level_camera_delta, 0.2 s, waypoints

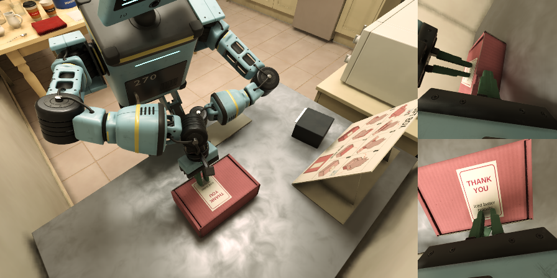R -40 665 384, 7 99 -12, -79 -2 -61, 15. L -63 702 434, -2 30 -95, -22 93 29, 0. Base. Camera 1555, -2 77 64, 100 3 0

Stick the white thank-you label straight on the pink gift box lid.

R520489475501500501529 L500500499500500500504 B500500500
